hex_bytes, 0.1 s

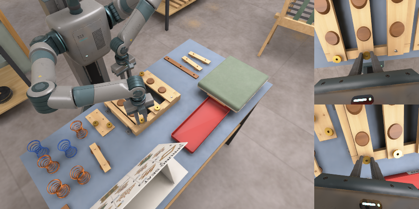R -96 839 498, 0 100 0, 91 0 41, 27. L -188 840 749, 0 100 0, -70 0 -72, 27. Base. Camera 1771, -2 82 58, 100 2 0

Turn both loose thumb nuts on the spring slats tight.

8028048028007FEAB4E4080080180081A800AACE40800800800
